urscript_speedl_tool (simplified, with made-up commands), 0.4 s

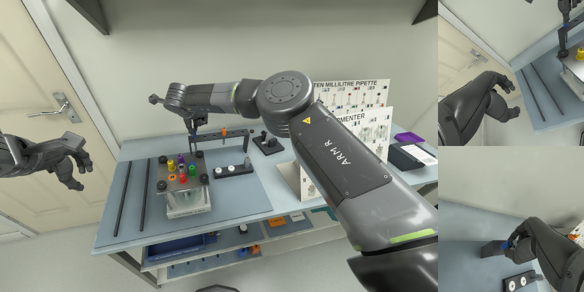R -97 437 558, 0 100 0, 31 0 95, 5, tips 15 32 124, 16 59 125, 6 44 70, -10 41 62, -21 40 56. L -334 350 259, 0 100 0, 30 0 -95, 40, tips 15 -19 124, 24 -74 126, 6 -74 125, -10 -40 66, -21 -39 59. Base. Head -13 41. Camera 1405, 1 68 73, 100 -1 0

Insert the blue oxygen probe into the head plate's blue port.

right: speedl(in_tool([-0.005, -0.003, -0.218, 0.00, 0.00, 0.00]), a=5)
right: rq_move(255)
right: set_thumb([0.000, -0.019, 0.009])
right: set_index([-0.003, 0.020, 0.010])
right: set_middle([0.000, 0.001, -0.011])
right: set_ring([0.000, 0.002, -0.010])
right: set_little([-0.002, 0.002, -0.009])
left: speedl(in_tool([0.000, 0.000, 0.000, 0.00, 0.00, 0.00]), a=5)
left: rq_move(150)
left: set_thumb([0.000, 0.000, 0.000])
left: set_index([0.000, 0.000, 0.000])
left: set_middle([0.000, 0.000, 0.000])
left: set_ring([0.000, 0.000, 0.000])
left: set_little([0.000, 0.000, 0.000])
set_base([0.000, 0.000, 0.000])
set_head([0.00, 0.00])
